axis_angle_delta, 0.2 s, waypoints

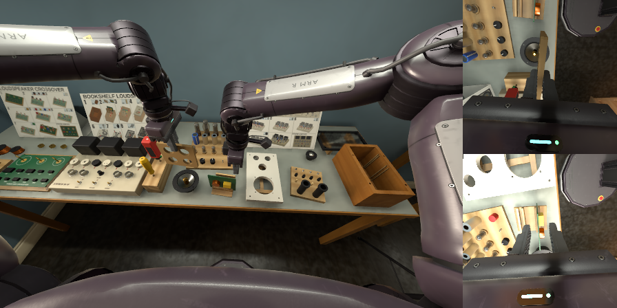R 464 0 1040, -1 -1 -100, -100 9 1, 31. L 468 205 1138, 0 -1 -100, -99 12 0, 8. Base. Head 3 50. Camera 134 5 1508, 64 3 -77, 5 -100 0

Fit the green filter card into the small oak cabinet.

right position: 0.6 4.4 -1.8; rotation: 0.37 -0.37 -0.85 1.2; gripper: 2.5
left position: -2.0 4.2 1.6; rotation: 0.91 0.41 -0.07 0.2; gripper: 0.0
base: 0.0 0.0 0.0
